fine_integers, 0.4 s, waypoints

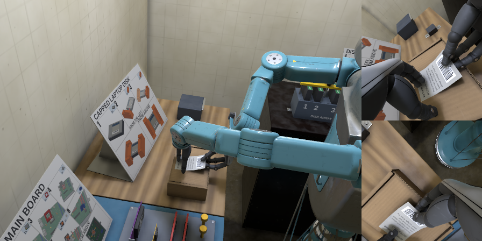R 520 21 93, 85 18 -50, -50 -7 -86, 0, tips 15 40 124, 21 52 126, 4 53 125. L 593 68 94, -7 16 -98, -37 91 17, 56, tips 15 -11 125, 21 -82 125, 4 -82 126. Base. Camera 389 929 939, 20 -78 -59, -95 -30 7
52035,2095,9332,-16890,14105,-7818,0,1484,3975,12444,2130,5212,12591,383,5307,12548,59307,6845,9402,5864,-30376,-2656,5636,1467,-1067,12475,2078,-8211,12532,363,-8194,12551,0,0,0

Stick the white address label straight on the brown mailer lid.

52125,2049,9331,-16885,14103,-7820,0,1524,4225,12463,2105,4991,12517,404,5238,12523,59307,6845,8802,5888,-30391,-2666,5650,1473,-1077,12477,2076,-8230,12544,367,-8213,12555,8,-9,1
